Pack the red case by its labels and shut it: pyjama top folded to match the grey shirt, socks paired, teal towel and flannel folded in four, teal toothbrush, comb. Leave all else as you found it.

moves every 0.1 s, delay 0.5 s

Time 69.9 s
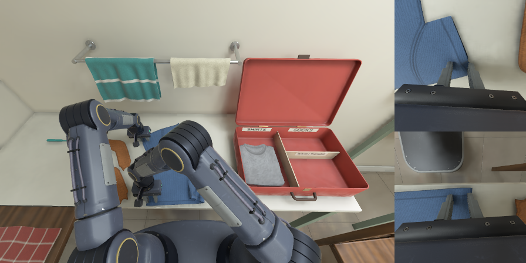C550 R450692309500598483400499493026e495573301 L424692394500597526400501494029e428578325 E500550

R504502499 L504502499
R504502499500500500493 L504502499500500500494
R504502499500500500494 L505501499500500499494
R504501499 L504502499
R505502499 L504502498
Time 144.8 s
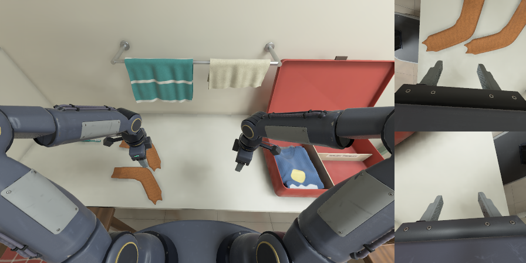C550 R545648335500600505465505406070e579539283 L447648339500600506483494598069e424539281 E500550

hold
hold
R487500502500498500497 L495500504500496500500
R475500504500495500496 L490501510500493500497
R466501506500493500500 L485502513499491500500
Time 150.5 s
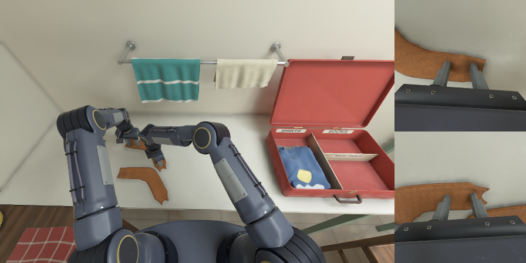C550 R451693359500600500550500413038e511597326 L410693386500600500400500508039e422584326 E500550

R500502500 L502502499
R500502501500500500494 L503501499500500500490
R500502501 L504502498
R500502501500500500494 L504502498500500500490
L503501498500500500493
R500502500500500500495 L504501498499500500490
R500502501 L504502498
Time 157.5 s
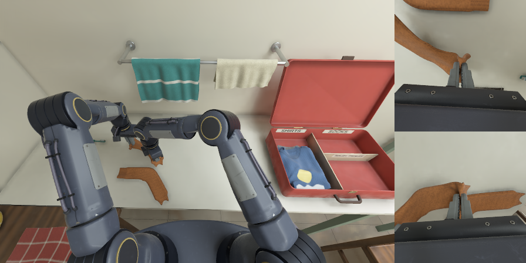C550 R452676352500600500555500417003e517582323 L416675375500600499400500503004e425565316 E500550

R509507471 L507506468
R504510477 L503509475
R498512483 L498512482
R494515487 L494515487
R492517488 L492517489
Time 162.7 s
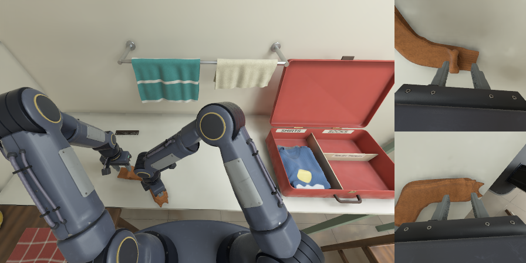C550 R458682317500600500558500418042e515569314 L413681341500600500400500499043e420554303 E500550

L503511500
L501514499
L501514499
L501512499
L501507499
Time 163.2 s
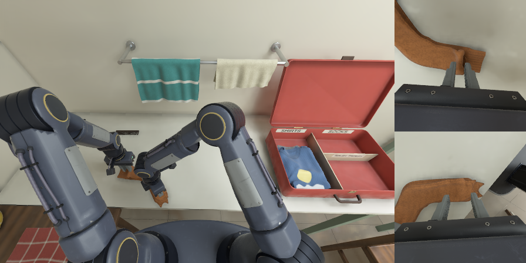C550 R458682317500600500558500418042e515569314 L416684342500600500400500499016e421555306 E500550

hold
hold
hold
L501500499
hold
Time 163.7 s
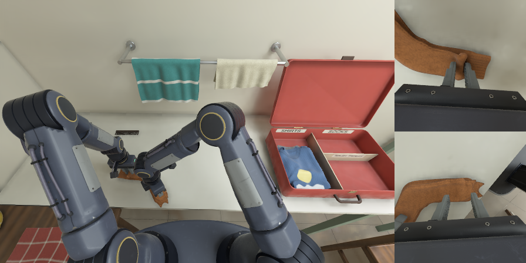C550 R458682317500600500558500418042e515569314 L417691342500600500400500499016e421560310 E500550

L501500499
L501500499
hold
L501500499
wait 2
L500500499500500500508
L499500499
L498500499500500500516
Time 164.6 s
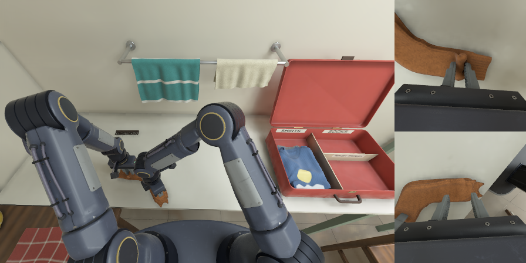C550 R458682317500600500558500418042e515569314 L417692342500600500400500499017e421561311 E500550

L496500499
L496500499500499500523
L496500500
L497500500501500501508
L497500500
L497500499500500500507
L496500499
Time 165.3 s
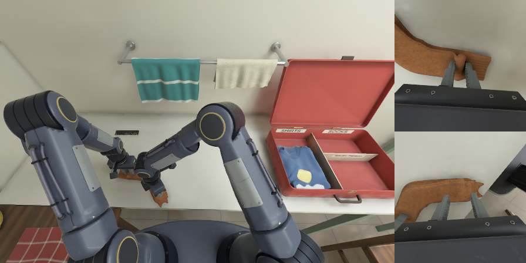C550 R458682317500600500558500419042e515569314 L415692342500600500400500499027e420561311 E500550

L497500499
L498500499
hold
hold
L500501499
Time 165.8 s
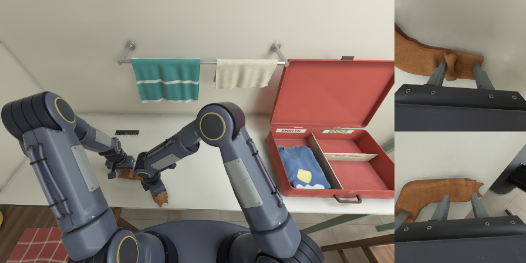C550 R458682317500600500558500419042e515569314 L413692342500600500400500499055e419562311 E500550

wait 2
L501493499
L500487499
L501482499500501501500
L501479499
L501480499
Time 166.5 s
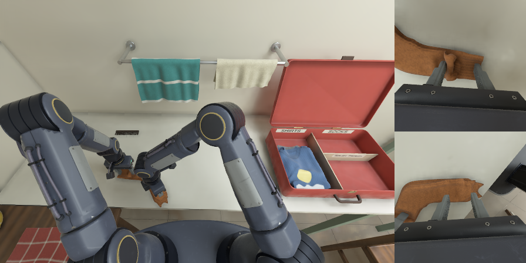C550 R458682317500600500558500418042e515569314 L412692342500600500400500499055e418562310 E500550

L501484499
L501491499
hold
hold
hold
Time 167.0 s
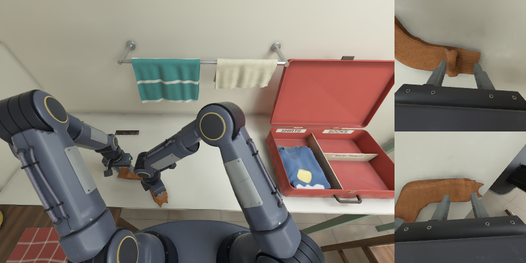C550 R458682317500600500558500418042e515569314 L412686342500600500400500500055e419557306 E500550

R495497506500495500503 L496492498501501500500
R489494512500491500508 L492484497502503500503
R485493517500488499500 L488478496502504500500
R483494519500486500513 L486474496502505501500
R481496521500485500500 L485471496503506501500
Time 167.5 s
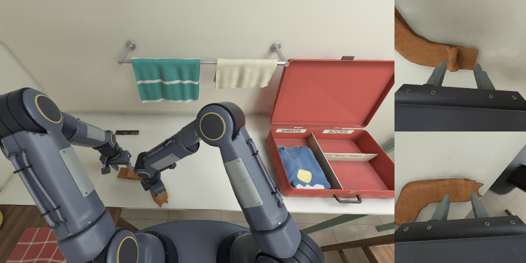C550 R458682317500600500558500418042e515569314 L412681342500600500400500500055e420555304 E500550

R481498522500484500500 L484470495503506500500
R482504521501486500500 L484471495503505500500
R483511520501488500503 L485473496502505500500
R486517517500491500500 L488476496502505500503
R490520512500494501500 L491481497502504500500
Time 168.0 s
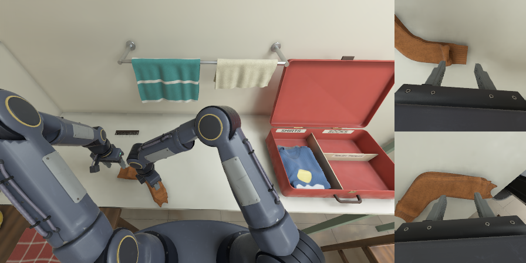C550 R451679325500600500573500432055e514574317 L406671341499600503400499506058e418550296 E500550

R495513506501496501500 L495489498
hold
hold
L501499499
hold
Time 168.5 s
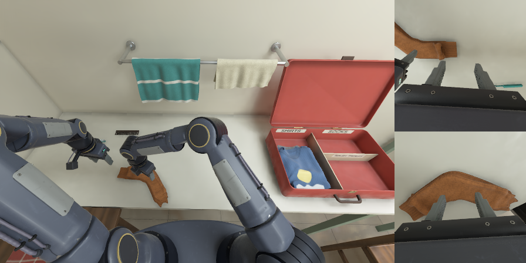C550 R442685336501600499586499450058e508586320 L399658339500600508401499516058e416543282 E500550

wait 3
R502504499
R503508499500501500500
R503510499
R503509499
R502505499500500501500
hold
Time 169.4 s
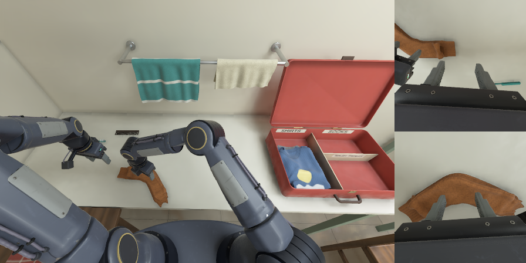C550 R440687337500600500588500452058e507590320 L397656339500600509401498517061e415543280 E500550

hold
R501499499
R501500499
R501502499
R501503499
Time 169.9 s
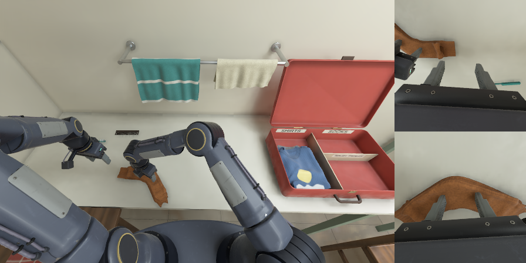C550 R441692337500600500587500451058e506592321 L397656339500600509401498517061e415543280 E500550

R501503499
R501503499
hold
hold
R501503499
hold
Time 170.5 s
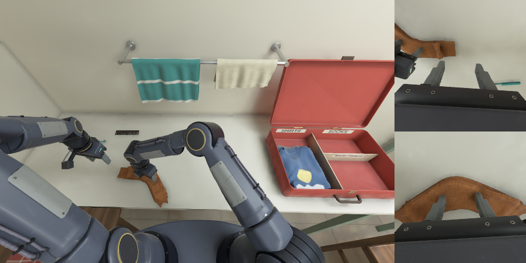C550 R441693337500600500587500451058e506592321 L397656339500600509401498517061e415543280 E500550

hold
R501503499500500500492
hold
R501502499
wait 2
R502503498
R502503498500500500492
hold
R501503499
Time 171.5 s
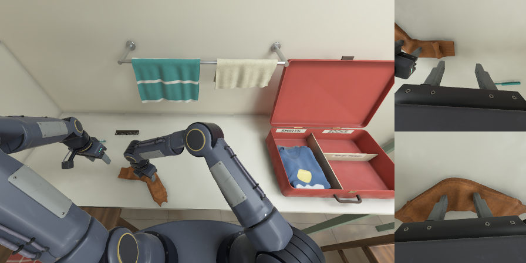C550 R441693337500600500587500451050e506593321 L397656339500600509401498517061e415543280 E500550

hold
R501503499500500500492
hold
R502502498
R502503498
R502503498500500500493
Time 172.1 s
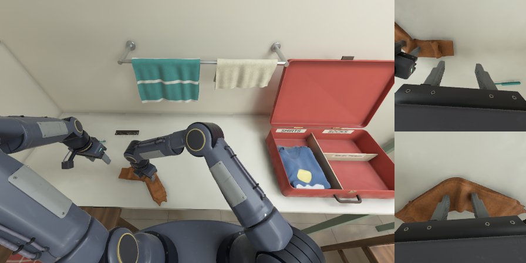C550 R441693337500600500587500451043e506593321 L397656339500600509401498517061e415543280 E500550

hold
hold
hold
R501503499500500500492
hold
hold
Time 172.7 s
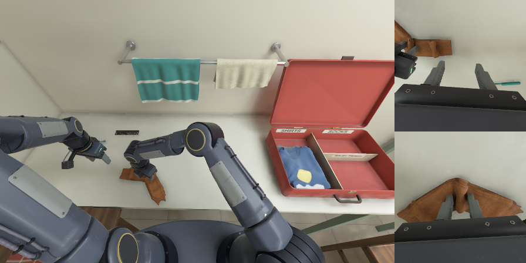C550 R441693337500600500587500451028e506592321 L397656339500600509401498517061e415543280 E500550

hold
R502503498500500500492
hold
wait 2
R502502498500500499493
R502503498500500499493
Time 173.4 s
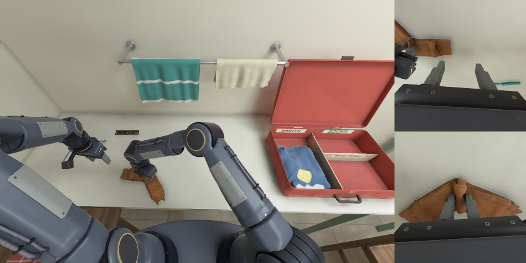C550 R441693337499600500587500451015e506593321 L397656339500600509401498517061e415543280 E500550

R501503499
hold
hold
hold
hold
hold
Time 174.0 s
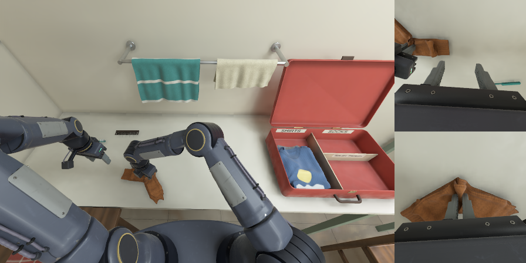C550 R441693337500600500587500450008e506592321 L397656339500600509401498517061e415543280 E500550

hold
R501503498
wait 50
R500493497
R499485496
R498478495
R498472494
R498468494
R499465494
R500464495499503500500
R501462495499506500500
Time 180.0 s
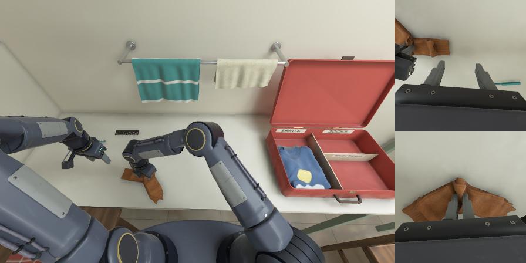C550 R441690336500600500587500451008e506591320 L397656339500600509401499517061e415543280 E500550

R502463495500509500500
R502464495500511500500
R503467496500511500500
R504470497500510500500
R505475498500508500500
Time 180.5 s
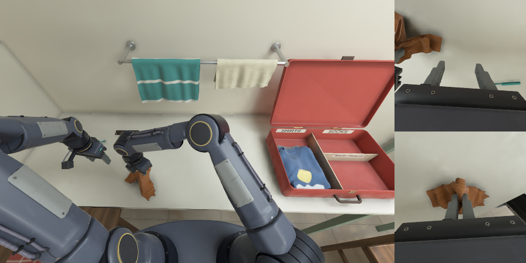C550 R440673334500600500586500449008e509580318 L397656339500600509401499517061e415543280 E500550

R504480498500507500500
R502488498
hold
R501499499
hold
